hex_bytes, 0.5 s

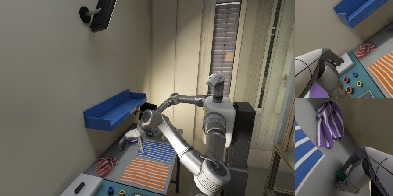R 19 809 1470, 11 93 35, -93 -3 37, 18, tips 15 27 135, 16 75 135, 7 47 80, -11 43 71. L -81 516 782, 0 100 0, 95 0 -32, 104, tips 9 10 133, 25 -112 135, 7 -113 135, -11 -113 131. Base. Camera 831, 0 28 96, 100 1 0

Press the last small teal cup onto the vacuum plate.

7E180080A7FBBAC80ED35800800800800800800800800800800800800800800800800800800000800800800800800800800800800800800800800800800
